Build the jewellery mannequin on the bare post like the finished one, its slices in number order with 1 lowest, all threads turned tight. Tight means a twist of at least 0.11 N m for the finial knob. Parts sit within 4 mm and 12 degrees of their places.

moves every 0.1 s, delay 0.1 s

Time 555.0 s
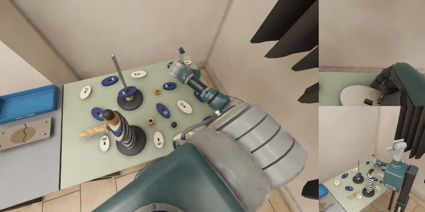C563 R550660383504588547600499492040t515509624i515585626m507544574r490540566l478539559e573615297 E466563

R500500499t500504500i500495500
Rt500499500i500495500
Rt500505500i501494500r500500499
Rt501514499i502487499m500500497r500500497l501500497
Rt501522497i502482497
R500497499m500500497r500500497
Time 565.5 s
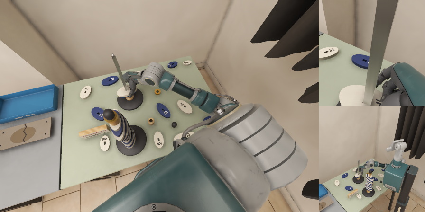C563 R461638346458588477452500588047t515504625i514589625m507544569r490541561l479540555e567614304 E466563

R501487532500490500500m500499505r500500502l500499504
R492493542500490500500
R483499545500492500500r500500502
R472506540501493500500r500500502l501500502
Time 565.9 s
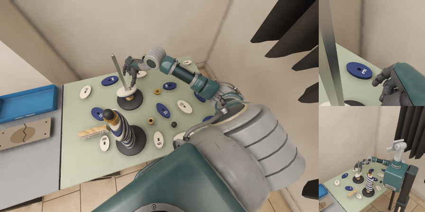C563 R459635359461588472442501582048t515503625i514590625m507543573r490541562l478539558e565609312 E466563

R464511533501493501500
R457513523501494501500i501500500r500500502
R453514515501495500500
R450515508501495500500
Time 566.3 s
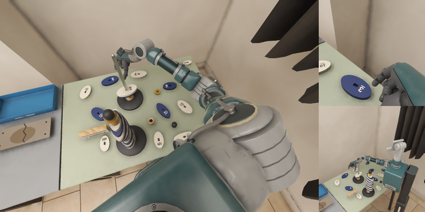C563 R444639371463587468435500576048t515503625i515590625m507543574r490541565l479539560e547608320 E466563

R451517505501496500500r500499501
R458520502501497500500
R468522500
R481520499501499500500
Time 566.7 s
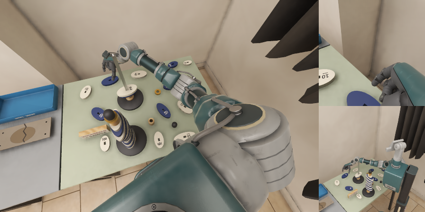C563 R427647374465588466430500572048t515503625i515590625m507543574r490540566l479539560e527607322 E466563

R491516499
R497509499
hold
hold
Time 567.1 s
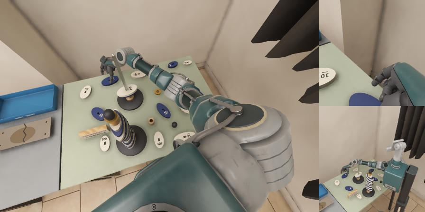C563 R423653374465588467430499571048t515503625i515590625m507543574r490540566l479539560e520607321 E466563

hold
R504508501500503499500
R508516502500505499500t501501500i500497500
R507520501500505500500t501503500i500495500
R503516500t500503500
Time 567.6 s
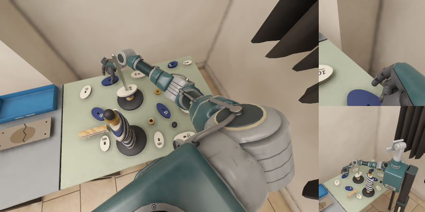C563 R424656375465588468432500574048t515503625i515589625m507543574r490540566l479539560e521608320 E466563

R500510499t500503500i500495500
Rt500503500i500495500
Rt500503500i500495500
R500500498t500503500i500495500
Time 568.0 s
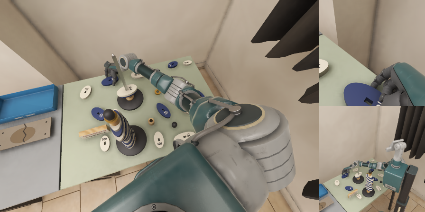C563 R425660375464588468434500575042t515506625i515583625m507543574r490540566l479539560e521610319 E466563

Rt500503500i500495500
Rt500504500i499500500
Rt499506500i500494500l500500499
Rt500514499i501486498m500500497r500500497l500500497
R500498499t500520498i502479496
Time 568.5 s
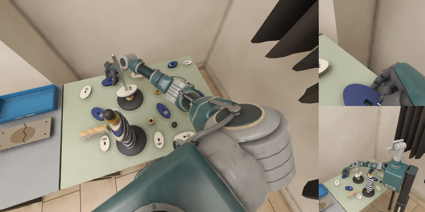C563 R425660375464588468434500575039t516508625i515580626m507543574r490540566l479539560e521610319 E466563

R500488498t500520498m500500497r500500497l501500497
R501474497t500522497i502479496m500500497r500500497l501501497
R503459495500499500500t501522497m500500497
R505450494500498500500m500500497r500500497l500500498
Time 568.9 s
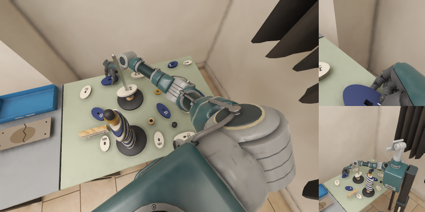C563 R425656374464588469434500575036t515509624i515577625m507543570r491540562l479539556e523609319 E466563

R507445491500497500500m500500497r500500497l500500498
R509445489500496500500
R511446488500496500500m500500497r499501498l500501498e515485513
R512446487500496500500
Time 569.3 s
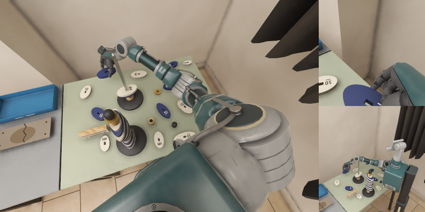C563 R428635372465588468431500573036t515509624i514578625m507543566r491540559l479540553e529606323 E466563

R513446487499495500500
R514447486499495500500m500501498r500501499l500501499
R514446487500496500500
R516448486500496500500
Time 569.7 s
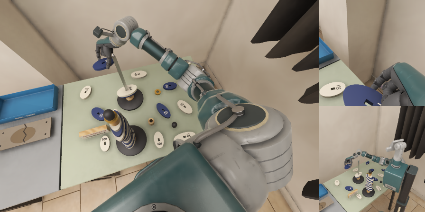C563 R433614367467588465427500569036t515509624i514578625m507544564r490541558l479541552e534600328 E466563

R517448486m500501500r500501499l500501499
R519449485499498500500
R520450482
R523453479500501500500
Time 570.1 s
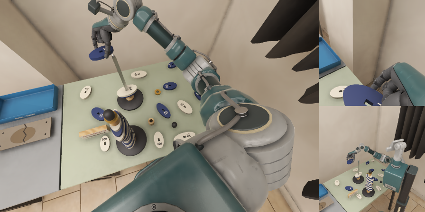C563 R442591361468588464425500566037t515509624i514578625m507545563r490542556l478542551e539592333 E466563

R528460474500504500500
R531468470500506500500
R530481469499507499500
R525493472499507499500
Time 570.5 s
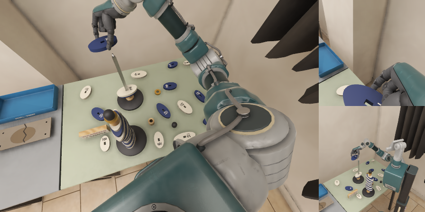C563 R453576351466588467429499571037t515509624i514578625m507545563r490542556l478542551e548588334 E466563

R516505481499505500500
R508511489500503500500
R502509495
hold
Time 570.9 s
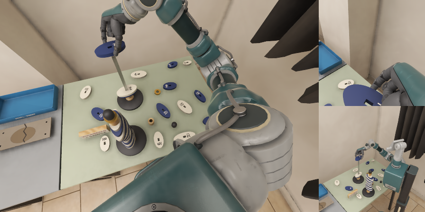C563 R459577345464588469434500575037t515509624i514578625m507545563r490542556l478542551e554590331 E466563

hold
R500500498
hold
R500502498500501500500
R499503498500503500500
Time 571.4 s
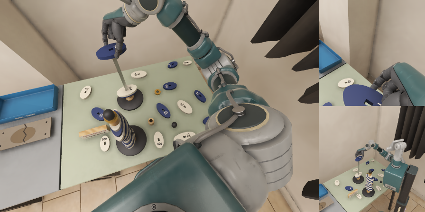C563 R459578344464588469434500575037t515509624i514578625m507545563r490542556l478542551e554590331 E466563

R499505497
R499505498
R499506498
R500505499
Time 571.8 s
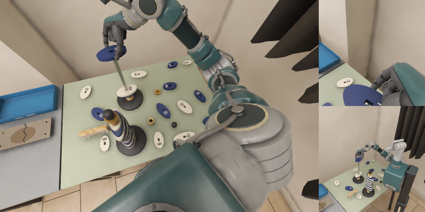C563 R459580344463588470436500577037t515509624i514578625m507545563r490542556l478542551e555591330 E466563

R500505498
R500505498
R499505498
R499505498
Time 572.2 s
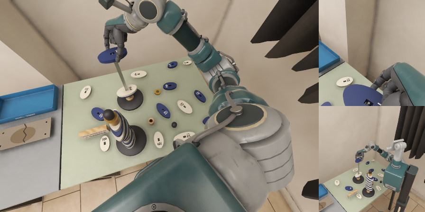C563 R459583344463588470436500577037t515510624i514578625m507545563r490542556l478542551e556593329 E466563

R500505498
R500505498
hold
R500501498
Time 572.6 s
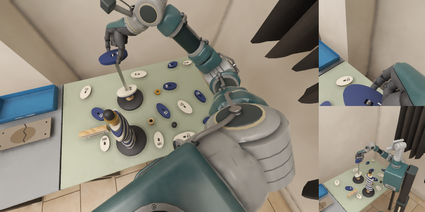C563 R459585344463588470436500577037t515510624i514578625m507545563r490542556l478542551e557593328 E466563

hold
hold
R500509499
R499520499
R499533499
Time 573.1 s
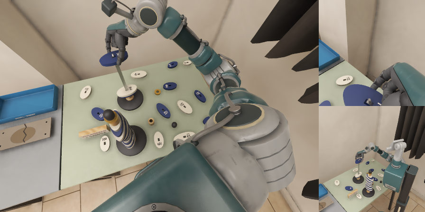C563 R459587344463588470436500577037t515510624i514578625m507545563r490542556l478542551e557594328 E466563

R499541499
R500548499
R500550499
R500551499
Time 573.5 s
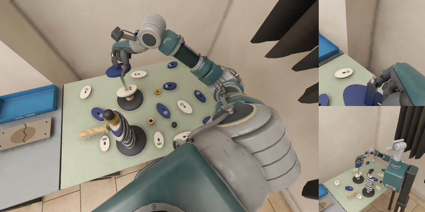C563 R459604344463588469436500577037t515510624i514578625m507545563r490542556l478542551e562600322 E466563

R500551499
R499549499
R499546499
R500538499
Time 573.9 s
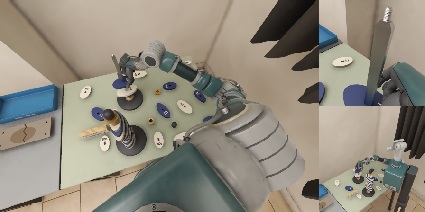C563 R458627344463588469436500577037t515509624i514578625m507545563r490542556l478542551e566608312 E466563

R500531499
R500521499
R499514499t502516499i502484497r500501500
R499507499t501505500i501494500
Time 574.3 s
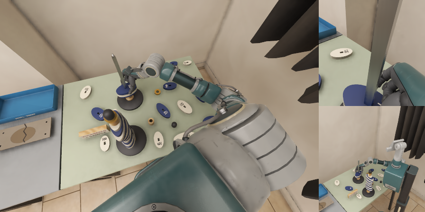C563 R459636345463588469436500577037t515509624i514578625m507545563r490542556l478542551e567610309 E466563

R499503499t500499500i500501500r500499500
Rt499499500i500502500r500499500
Rt499499500i500502500
Rt499498500i500502500
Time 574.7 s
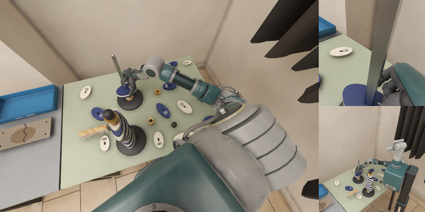C563 R458638345463588469436500577040t515507624i515579625m507545563r490542556l478542551e567611308 E466563

Rt500496500i500506500m500499502r500500501l500499501
Rt500497500i500506500m500499505r500498503
R501498500500501500500t500499500i500505500m500498507r500499506l501498505
R504489505500503500500i500503500m500499507l500499503
R507481513500507500500t500502500m500500506r500500503l501498506
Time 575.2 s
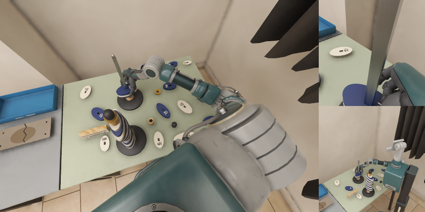C563 R458638345463588469436500577046t515504624i515586626m507544568r490540559l478541553e567611308 E466563

R513481528500514500500r500500502
R517489540500520500500r500500502l501499504
R516500549500522500500r500500502
R512511552500522500500m499500501r500500502
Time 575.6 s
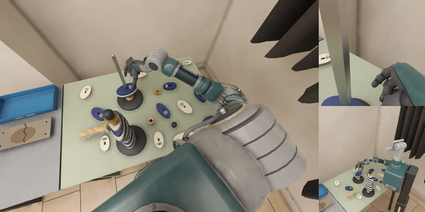C563 R463632356458588476451500587045t515505624i515587626m507544573r490540563l479539558e568609310 E466563

R508523550500520500500r500500502
R507531546501517500500m500500501
R505534539501512500500
R504533532501508499500
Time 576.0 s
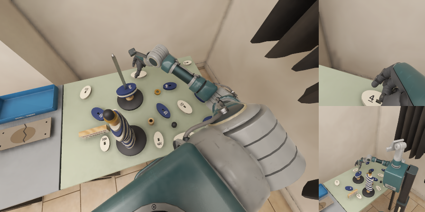C563 R467640377453588488477501597045t515505624i515587625m506544574r490540566l479539559e561613310 E466563

R501528519
R500522508501502500500
R500512501
hold
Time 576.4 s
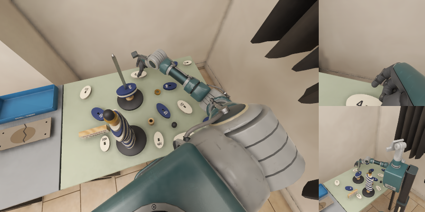C563 R468651386453588492484500599045t515505624i515587625m506544574r490540566l479539559e556615309 E466563

R500500498
hold
R499501499
R500507500
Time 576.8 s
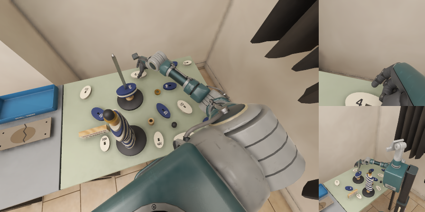C563 R468653386452588493484500599045t515505624i515587625m506544574r490540566l479539559e556615309 E466563

R501516501t500503500i500498500
R502519500t500505500i500496500
R501515499t500505500i500496500
R500508498t500505500i500495500
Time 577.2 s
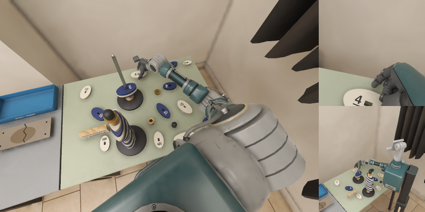C563 R469659387452588492484500599041t515509624i515585625m506544574r490540566l479539559e555617308 E466563

R499503498t500504500i500496500
Rt500504500i500495500
Rt500503500i500495500
Rt500499500i500499500
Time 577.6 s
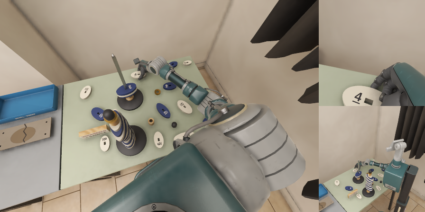C563 R468661387452588492484500599035t515512624i515580626m506544574r490540566l479539559e555617308 E466563

Rt500507499i501493499m500500499r500500499l500500499
R500500499t501516498i502485498m500500497r500500497l500500498
Rt501521497i502481497l501500497
R500497499m500500497r500500497
R499486499t501522496i502479496m500500497r500500497l501501497
R499472499m500500497
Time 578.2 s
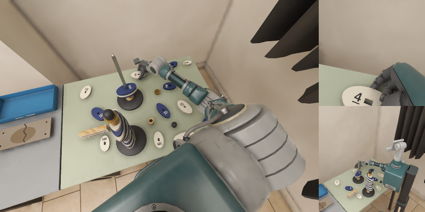C563 R469661387453588492484500599032t515514624i515578625m506544571r490540563l479539557e555617308 E466563

R498457498500498500500m500500497r500500497l500500498
R497447498500496500500t501521497m500500497r500500497l500500498e508483518
R495441499500494500500
R494440499500492500500m500500497r499501498l500501498
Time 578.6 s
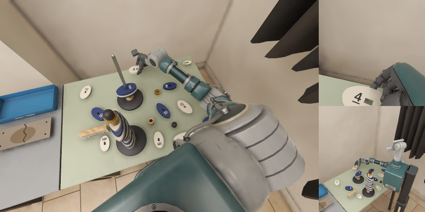C563 R468645387453588491482500598032t515514624i515578625m507544568r491540559l479539554e557613311 E466563

R493440499500491500500
R493440499500491500500m500500497r499501498
R493441499500491500500m500501498r500501499l500501499
R493441499500491500500
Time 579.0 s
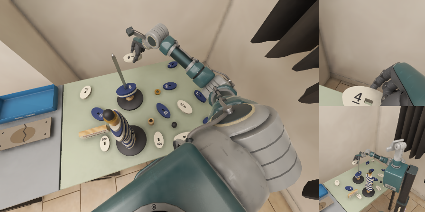C563 R465621387454588486471500596032t515514624i515578625m507544565r490541557l479540552e557604320 E466563

R493441498500491500500
R493442498500491500500r500501499l500501499
R494446499500492500500
R494452499500493500500
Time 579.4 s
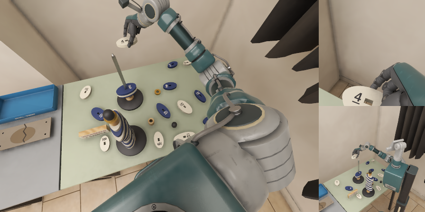C563 R463598386456588481459500591032t515514624i515578625m507545563r490542557l478541551e552595329 E466563

R495464498500495500500
R496475498500496500500
R498487498
hold
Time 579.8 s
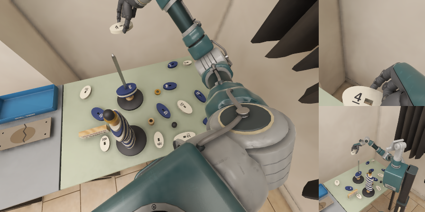C563 R461582386458588477452500587032t515514624i515578625m507545563r490542556l478542551e547587335 E466563

hold
hold
hold
B500501499
B496507493
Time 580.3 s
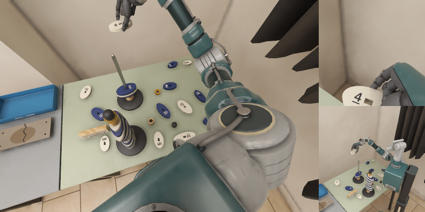C563 R461581386458588477451500587032t515514624i515578625m507545563r490542556l478542551e547587334 E466563

B490519480
B482533465
B476545452
B472553445
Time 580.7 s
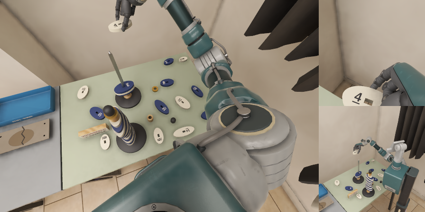C564 R461582385458588477451500587032t515514624i515578625m507545563r490542556l478542551e546587336 E466563

B471556442
B473554443
B476548449
B480539458
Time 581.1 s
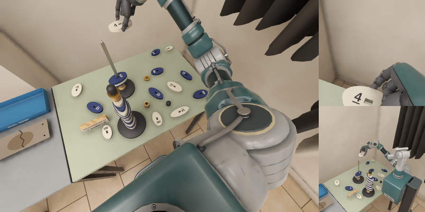C563 R461581386458588477451500587032t515514624i515578625m507545563r490542556l478542551e546587339 E466563

Rt502522496r500501500 B486527471
B493513486
hold
hold
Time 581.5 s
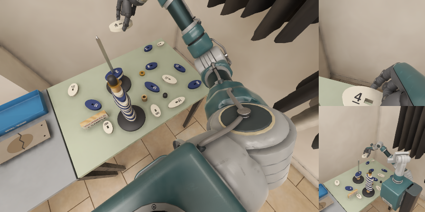C563 R461581387458588477452500587032t515514624i515578625m507545563r490543556l478542551e547587336 E466563

hold
hold
hold
hold
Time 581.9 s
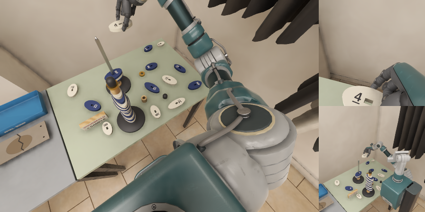C563 R461582386458588477452500587032t515514624i515578625m507545563r490543556l478542551e547587334 E466563

hold
hold
R493493490500497500500
R485487480500493500500
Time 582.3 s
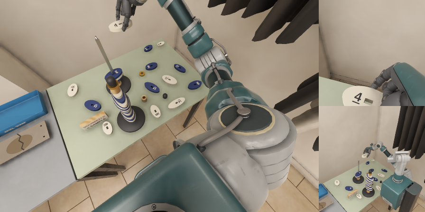C563 R461582386458588477451500587032t515514624i515578625m507545563r490543556l478542551e547587334 E466563

R474484473500490500500
R466485470500488500500
R463488471500488500500
R465492474500489500500
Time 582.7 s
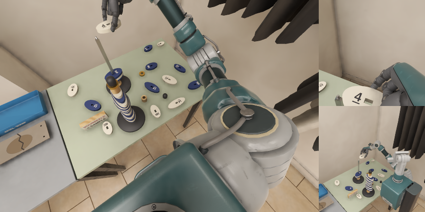C563 R450576375462588471439500579032t515514624i515578625m507545563r490543556l478542551e540585336 E466563

R472496479500491501500
R480500484500494501500
R489505490500497500500
R494510494
